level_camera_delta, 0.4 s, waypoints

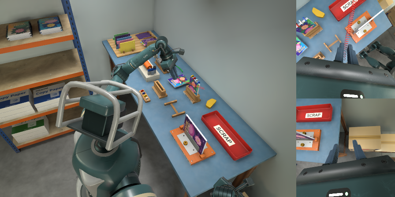R 350 840 318, 51 76 40, 61 1 -79, 41. L 156 724 900, 41 89 -20, -44 0 -90, 11. Base. Camera 1898, 0 71 71, 100 0 0

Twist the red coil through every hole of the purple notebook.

R500501500 L574501353498525501497 B500500500
